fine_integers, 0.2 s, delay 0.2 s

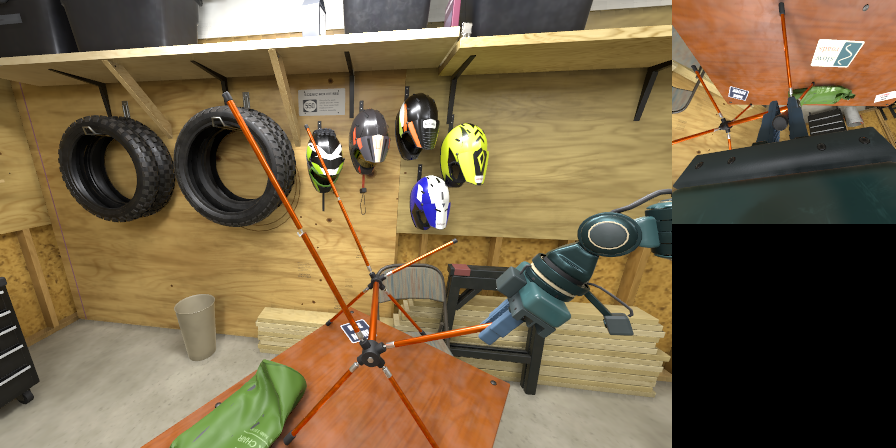R 243 16 358, 46 16 -87, -45 89 -8, 13. Camera 95 444 643, 78 -58 -25, -59 -80 0
24261,1583,35795,-6400,25514,532,1252

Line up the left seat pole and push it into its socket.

24195,1667,35803,-6383,25498,600,4152
